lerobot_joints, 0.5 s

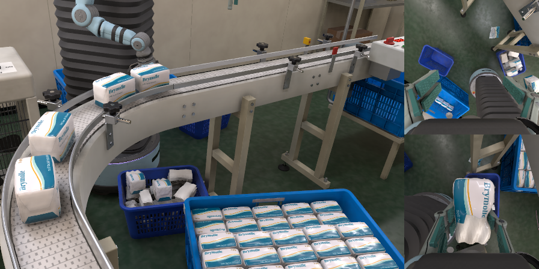R joints -7 10 85 17 -65 -28, 316 -246 649, 24 10 -97, 41 -91 0, 57. L joints 64 0 43 0 -107 0, 552 212 947, 0 0 -100, 0 -100 0, 120. Torso joints 369. Camera 750 -1634 1304, -14 85 -50, 98 19 7
{"right_j1.pos": -7.0, "right_j2.pos": 9.9, "right_j3.pos": 85.1, "right_j4.pos": 16.9, "right_j5.pos": -64.7, "right_j6.pos": -27.5, "right_grip.pos": 47, "left_j1.pos": 63.9, "left_j2.pos": 0.0, "left_j3.pos": 43.4, "left_j4.pos": 0.0, "left_j5.pos": -107.3, "left_j6.pos": 0.0, "left_grip.pos": 100, "t1.pos": 369.5}

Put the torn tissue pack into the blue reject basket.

{"right_j1.pos": -6.9, "right_j2.pos": 9.8, "right_j3.pos": 84.8, "right_j4.pos": 16.9, "right_j5.pos": -64.4, "right_j6.pos": -27.6, "right_grip.pos": 46, "left_j1.pos": 64.0, "left_j2.pos": 0.0, "left_j3.pos": 43.2, "left_j4.pos": 0.0, "left_j5.pos": -107.1, "left_j6.pos": 0.0, "left_grip.pos": 100, "t1.pos": 318.5}
